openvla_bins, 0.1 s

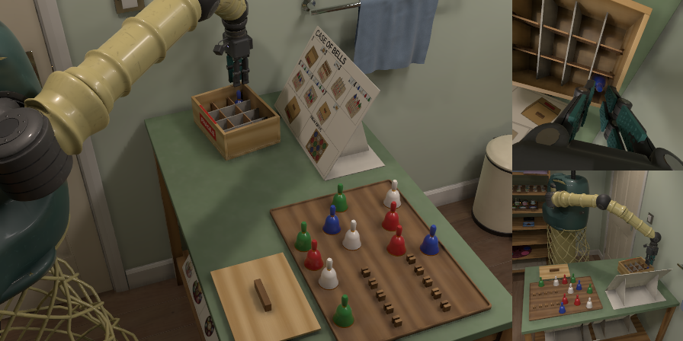R -56 -293 1954, 4 78 63, -46 -54 70, 20. Base. Camera 1125, -4 -78 -62

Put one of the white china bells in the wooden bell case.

139 132 116 128 128 128 53 128 128 128
